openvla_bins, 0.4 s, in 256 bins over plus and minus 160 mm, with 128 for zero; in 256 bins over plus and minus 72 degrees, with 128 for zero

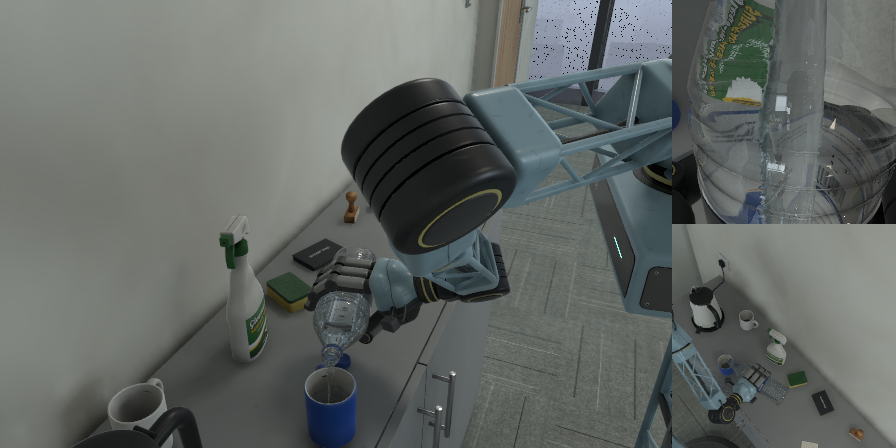R -17 149 1001, -89 26 38, -38 -87 -31, 44, tips 0 -39 175, 30 28 177, 0 29 177, -30 31 178. Camera 706, -3 -88 -48

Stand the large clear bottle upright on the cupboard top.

128 131 125 112 128 130 49 128 128 128 128 128 128 128 128 128 128 128 128
